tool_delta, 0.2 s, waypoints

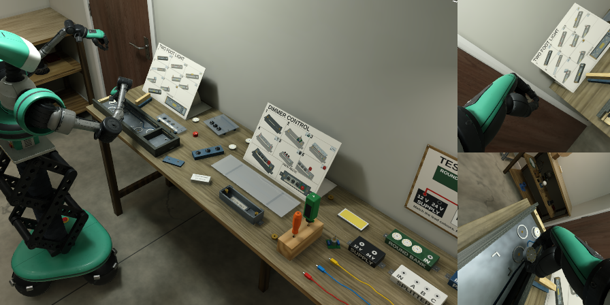R -564 1291 2043, 19 94 29, -83 0 56, 20, tips 15 23 124, 15 69 125, 7 45 63, -10 43 56, -22 42 51. L -669 1070 2260, 24 94 26, -89 32 -33, 0, tips 13 -43 123, 18 -53 126, 6 -44 68, -10 -41 60, -22 -41 55. Base. Camera 2232, 1 62 78, 100 -2 0

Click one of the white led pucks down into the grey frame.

R507500520500500501485t501512498i502489497m500499500r500500500l500500500 L500500500t502497499i500502499m500500500r500500500l501500499 B500500500
